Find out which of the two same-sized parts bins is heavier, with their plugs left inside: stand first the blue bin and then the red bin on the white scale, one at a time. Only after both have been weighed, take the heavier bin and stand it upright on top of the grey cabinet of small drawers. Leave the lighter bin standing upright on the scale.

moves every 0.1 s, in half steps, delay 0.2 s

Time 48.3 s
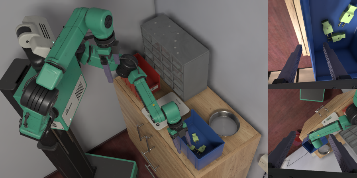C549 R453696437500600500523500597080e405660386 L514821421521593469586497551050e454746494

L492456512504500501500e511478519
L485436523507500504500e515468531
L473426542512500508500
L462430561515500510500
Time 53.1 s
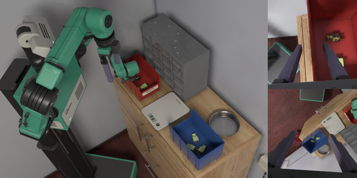C549 R453696438500600500523500597080e405660386 L443820536476587544586498552050e419722554

L498498499500500500460
L498498499500500500460
L498498499500500500460
L497498498500500500465
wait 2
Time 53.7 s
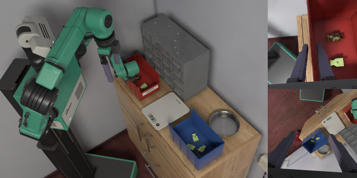C549 R453696438500600500523500597080e405660386 L443820536476587544586498552010e419722554

hold
hold
L497492501
L497482501
L498468499501500498500
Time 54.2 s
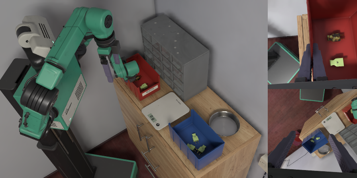C549 R453696438500600500523500597080e405660386 L443820536476587544585498552003e419722554

L499452497502500497500
L499448497
L498460499
L500474500
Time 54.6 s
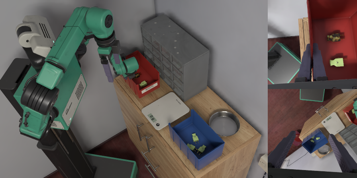C549 R453696438500600500523500597080e405660386 L443813536476587543586498552003e416718555

hold
hold
hold
L497496498502500497500
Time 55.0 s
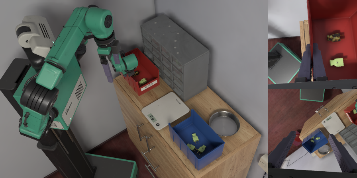C549 R453696438500600500523500597080e405660386 L443808537476587544586498552003e414716555

hold
hold
L507496486
L520494470
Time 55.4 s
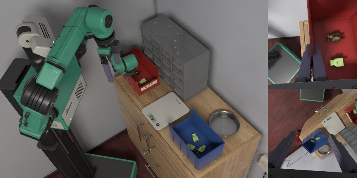C549 R453696438500600500523500597080e405660386 L443808537476587544586497552003e414716555

L534492451
L545490434
L553486422e568536466
L556484417
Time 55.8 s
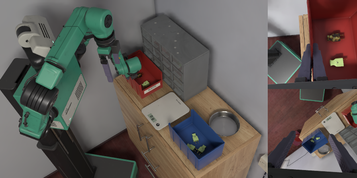C549 R453696438500600500523500597080e405660386 L448808529476586544585497552003e419720554

L557484416501502496500
L556486415
L557494416
L559502417
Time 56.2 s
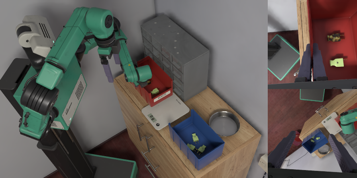C549 R453696438500600500523500597080e405660386 L461805511476586545586497552003e435728545

L556512417
L555522419e549522417
L545530434e538518424
L534532451
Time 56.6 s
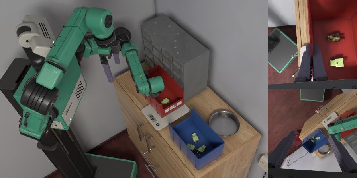C549 R453696438500600500523500597080e405660386 L474808493476586544586497552003e448735529

L519528472
L506520487
L501510498
hold
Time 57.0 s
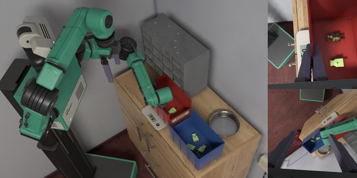C549 R453696437500600500523500597080e405660386 L481814484476586544586497552003e454738516

hold
hold
L498498499500500500540
L498498499500500500540
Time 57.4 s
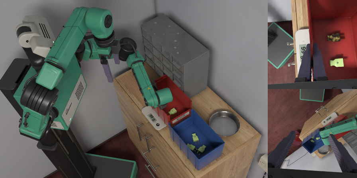C549 R453696438500600500523500597080e405660386 L481815484477587544586497551003e454739515

L497498501501500498540
L497498501501500498540
L497500501500500500513
hold
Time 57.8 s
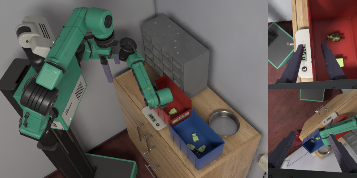C549 R453696437500600500523500597080e405660386 L481815484477586544586497551054e454739514

hold
hold
hold
hold
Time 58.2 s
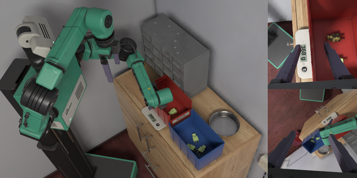C549 R453696437500600500523500597080e405660386 L481816484476587544586497551056e454739515

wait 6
L498482496
L500464493498500499500
L506442483490500493500
L514430468480500487500
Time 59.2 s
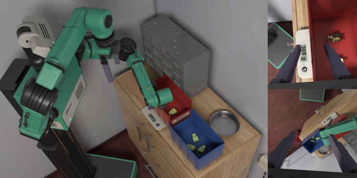C549 R453696437500600500523500597080e405660386 L481814484476587544586497551056e454739515

L519434453474500485500
L526444438470500483500
L530460431470500483500
L533472428470502483500
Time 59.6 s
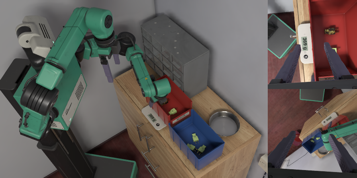C549 R452696438500600500523500597080e405660386 L484801478484593532586497552056e454734520

L534480426469502482500
L534488426469500482500e503498495
L533496428469500482500
L535502428469502482500
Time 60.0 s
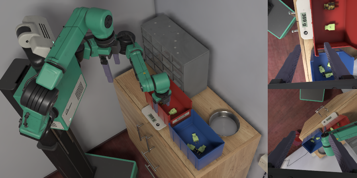C549 R453696437500600500523500597080e405660386 L492795462497599510586497552056e454733519

L536510423469502482500
L537516421470500480500
L538518420472500481500
L537518421473500482500
